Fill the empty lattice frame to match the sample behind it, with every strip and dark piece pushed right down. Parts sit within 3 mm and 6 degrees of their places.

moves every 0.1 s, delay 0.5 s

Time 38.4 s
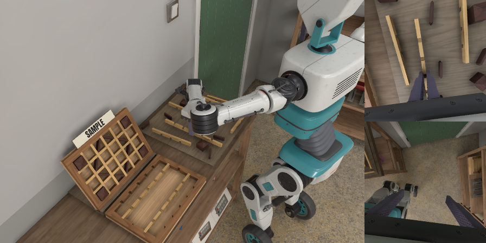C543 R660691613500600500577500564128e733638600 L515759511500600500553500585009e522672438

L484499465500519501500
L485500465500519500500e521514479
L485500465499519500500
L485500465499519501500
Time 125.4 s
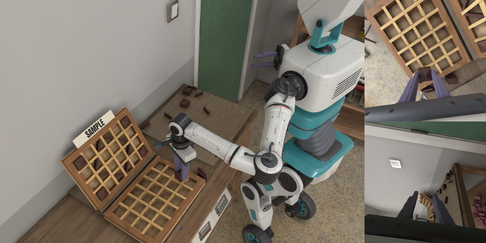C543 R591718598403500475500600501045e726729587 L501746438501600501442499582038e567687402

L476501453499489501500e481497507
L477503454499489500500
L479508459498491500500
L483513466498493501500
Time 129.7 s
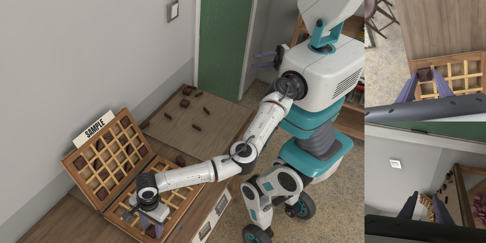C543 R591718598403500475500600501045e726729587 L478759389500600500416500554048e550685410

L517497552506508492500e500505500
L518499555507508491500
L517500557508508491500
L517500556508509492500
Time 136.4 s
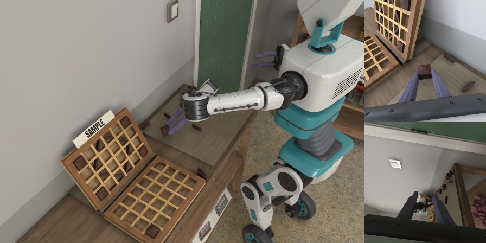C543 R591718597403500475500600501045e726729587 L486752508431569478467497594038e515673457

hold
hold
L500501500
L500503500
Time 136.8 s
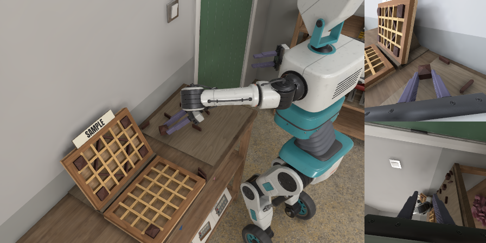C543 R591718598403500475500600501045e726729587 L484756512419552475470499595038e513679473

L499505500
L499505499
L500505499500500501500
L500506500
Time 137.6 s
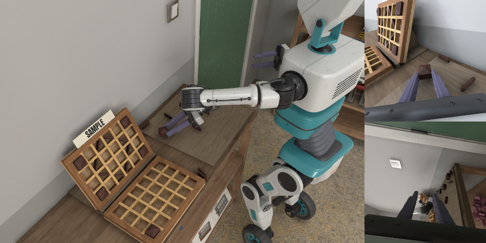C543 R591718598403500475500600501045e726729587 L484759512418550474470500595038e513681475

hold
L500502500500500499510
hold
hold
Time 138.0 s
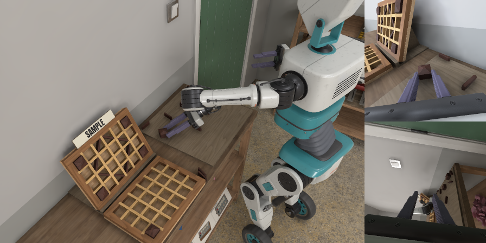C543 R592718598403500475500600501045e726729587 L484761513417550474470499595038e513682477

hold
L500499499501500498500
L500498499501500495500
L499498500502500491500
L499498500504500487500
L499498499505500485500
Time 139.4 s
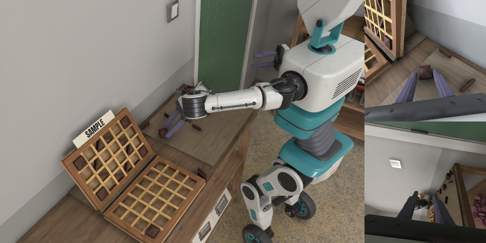C543 R591718598403500475500600501045e726729587 L483760512441578481470500595048e514675460

L499499500506500483500
L499499499505500484500
L498499499504500485500
L499500500504500488500
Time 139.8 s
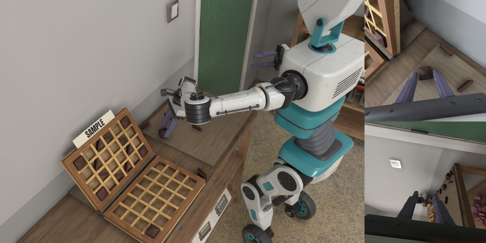C543 R592718598403500475500600501045e726728586 L482760512464593488470501595048e517672451

L500500500503500492500
L500500500502500495500
hold
hold
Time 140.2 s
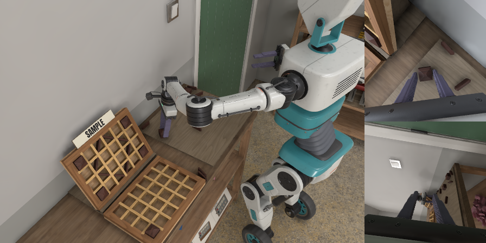C543 R591718598403500475500600501045e726728586 L481760512489599496470500595048e518672448

L500500500499500501460
L500500500499500500460
L500500500500500500460
L500501500500500500461
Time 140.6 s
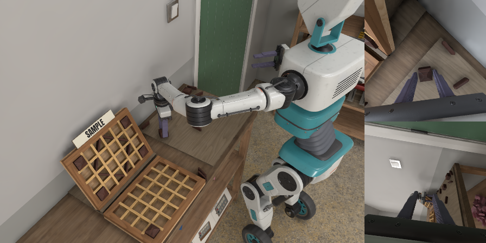C543 R591718598403500475500600501045e726728586 L481760512500600501470500595048e517672448

hold
hold
R500500500
hold
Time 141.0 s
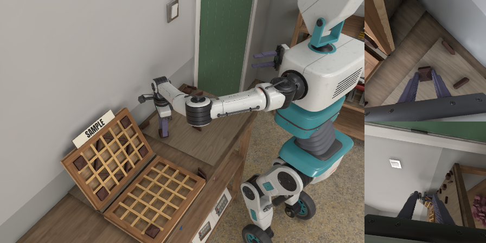C543 R591718598403500475500600501045e726728586 L481760512500600500470500595038e517672449

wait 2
L500490500
L501479498
L508472489500504500500
L516471478500509500500
L523479466500513500500
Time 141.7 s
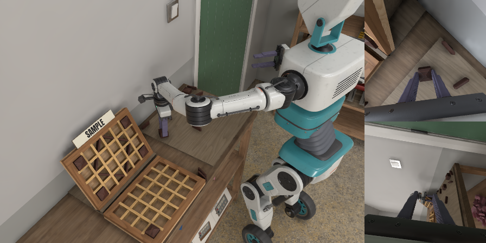C543 R592718598403500475500600501045e726728586 L481760512500600500470500595038e517672449

L527489457500516499500
L528495452500518499500e532514454
L527498450499518499500e536519457
L525500450499518499500
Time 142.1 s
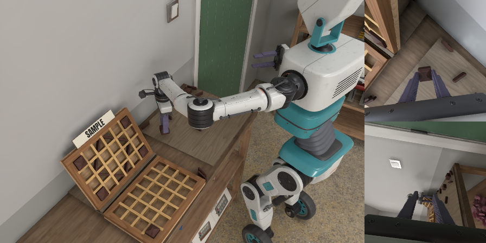C543 R592718598403500475500600500045e726728586 L484751509500600500474500597038e519671445

L523501449499519499500
L521501447499518499500
L518500447500518499500e548515471
L516501447500518499500e548513476
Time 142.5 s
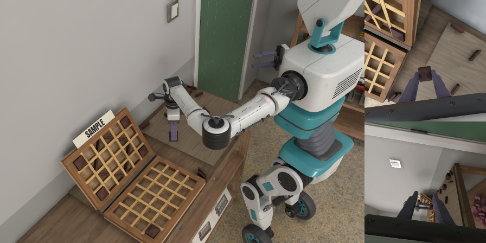C543 R591718597403500475500600500045e726729586 L495746490499600501498499600038e530675426

L514504448499518500500e546510481
L511508452499516500500
L508512461499513500500
L504514475499508500500
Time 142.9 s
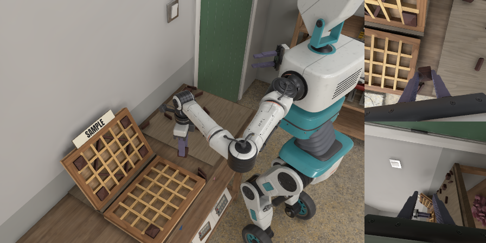C543 R592718598403500475500600501045e726729587 L505746467500600500525500597038e549682410

L501514488499504500500
L500508496
hold
hold
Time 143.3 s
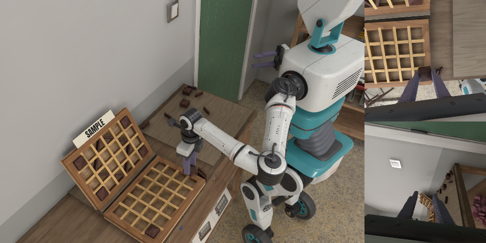C543 R592718597403500475500600500045e726729587 L511748446500600501549499587038e569687401

L500500500
hold
L500502500
L500504500e500505501
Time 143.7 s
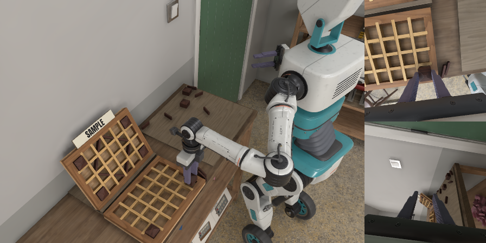C543 R592718598403500475500600501045e726729587 L512753441500600500554500584038e574686400

L500505500e500505501
L499505500
L499504500
hold
L500501500
L502502500
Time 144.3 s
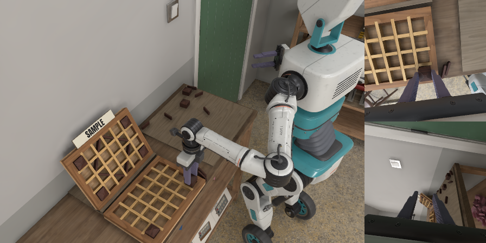C543 R592718598403500475500600501045e726729587 L512754441500600500554500584038e575687400

L501503500
L500504500
L499505500
L500506500
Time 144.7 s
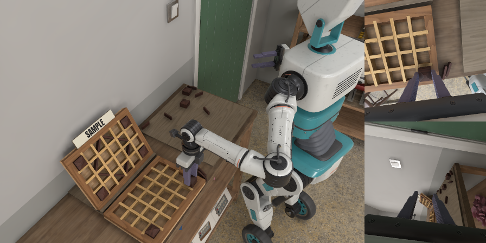C543 R592718598403500475500600501045e726729587 L511755441500600500554500584038e574688400

L500506500
L500505500
L500504500
L500503500
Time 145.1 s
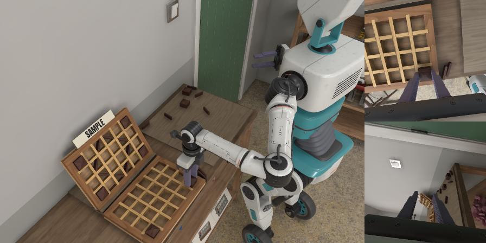C543 R592718598403500475500600501045e726729587 L512757441500600500554500584038e575688400

hold
hold
L500501500501500500510
L500500500
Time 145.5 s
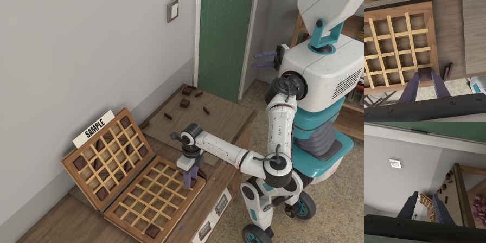C543 R592718598403500475500600501045e726729587 L512759441500600500553500584038e575688400

hold
hold
hold
hold
L500491500
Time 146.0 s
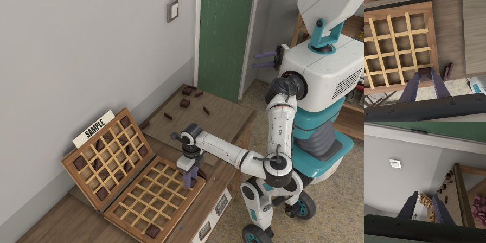C543 R592718598403500475500600501045e726729587 L512759441500600500553500585038e575688400

L501483502500501500500e500500500
L504481508500504500500
L506484516500508500500
L509490523499512499500
L511496527500515499470e488499503
L512501529500516500500e489501503
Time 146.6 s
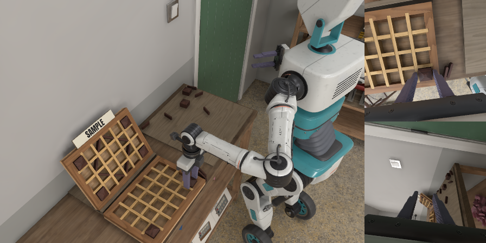C543 R591718597403500475500600501045e726729587 L512758441500600500554500584048e575687400

L512504528500515500500e487500504
L510509525500513500500
L508514521501511500500
L506515513501507499500
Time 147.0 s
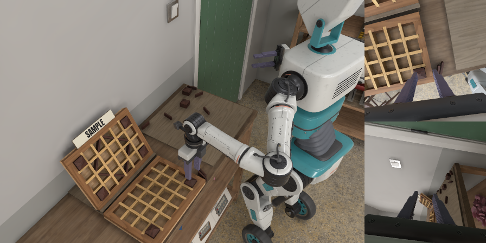C543 R592718598403500475500600501045e726729587 L514751447500600500563500578048e573686400

L503513505
L500508501
L500502500
hold
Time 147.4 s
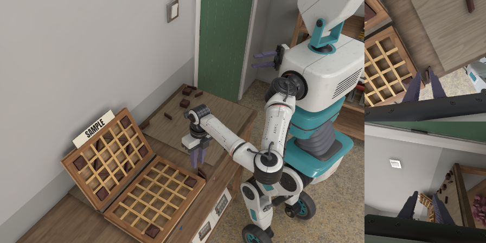C543 R592718598403500475500600501045e726729587 L519753459500600499579501562018e567686402

hold
L500507500
L499514500
L499516500e498502501
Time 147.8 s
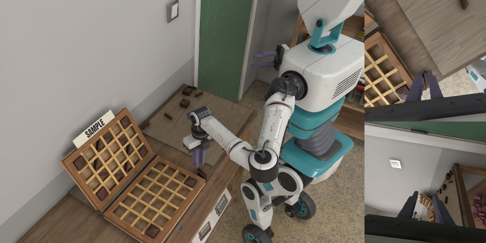C543 R592718598403500475500600501045e726729587 L520758463501600500582500557018e564685403

L500514500e499503501
L500510500e499502501
L500507500
hold
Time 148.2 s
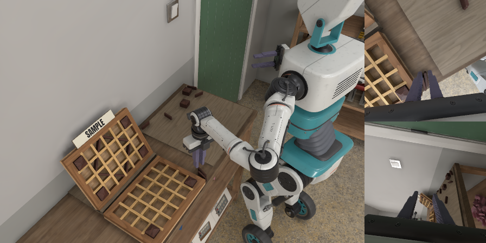C543 R592718598403500475500600501045e726729587 L520759463501600500582499557018e564685403

hold
L500500500500500500482
hold
hold
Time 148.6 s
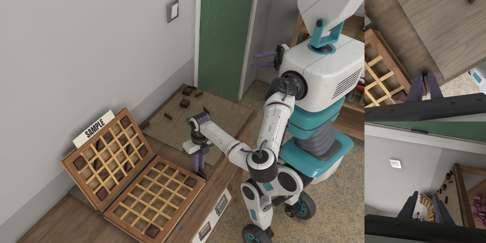C543 R592718598403500475500600501045e726729587 L520765463501600500582499557018e564686403

hold
hold
hold
L498499504
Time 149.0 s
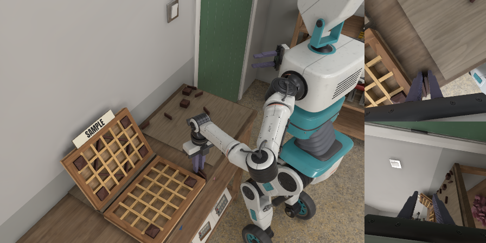C543 R592718598403500475500600501045e726729587 L520766463501600500582499557014e563686403

L495499508
L492499513
L491500517
L492501515
L495501510500500501510
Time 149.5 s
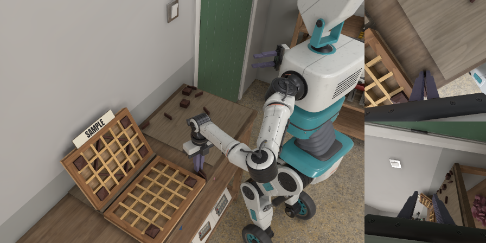C543 R592718598403500475500600501045e726729587 L520766463501600500582499557008e563686403

hold
L499500501
hold
hold
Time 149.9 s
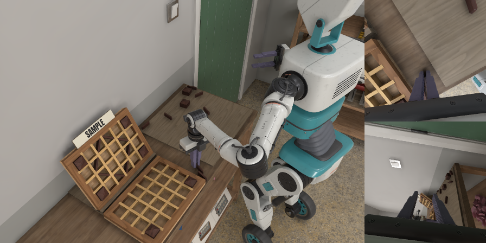C543 R592718598403500475500600501045e726729587 L517766469501600500582499557008e556685406

hold
L501500499
L505498493e510505496
L508496488
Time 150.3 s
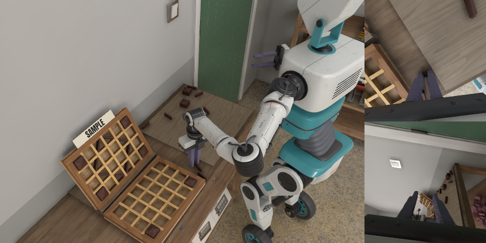C543 R592718598403500475500600501045e726729587 L516766471500600500582500557018e553684407

L509495487
L507496489
L504498494
hold
hold
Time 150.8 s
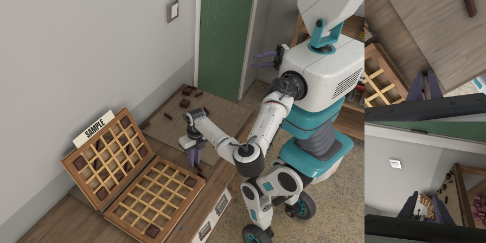C543 R591718598403500475500600501045e726729587 L516766470500600500582500557018e555685407

L501501500500499500482
hold
hold
hold
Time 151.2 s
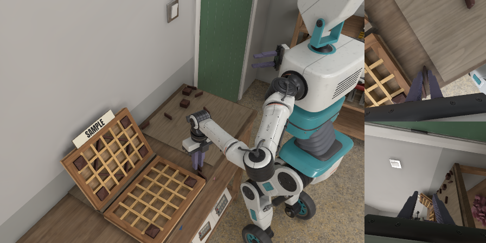C543 R592718598403500475500600501045e726729587 L520764465500600500582500557018e562685404

hold
hold
L500489500
L499478499e503501499
L496471491500502499500e507503498
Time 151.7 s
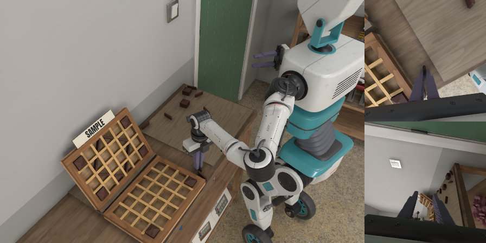C543 R592718598403500475500600501045e726729587 L520764465500600500582500558008e562685404

L492468482500505499500e510503497
L485475469500508500500e515501495
L480484458499510500500e514500496
L477492453499512500500e513498496
L477498452499512500500e510498497
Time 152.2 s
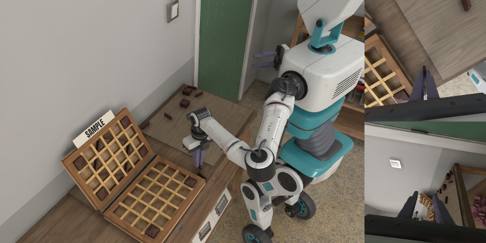C543 R592718598403500475500600501045e726729587 L520760465499600500582500558008e563685403

L477500452499512500500e506498498
L476501453499512501500e502497499
L478504457499511501500e499498500
L482506464499509501500
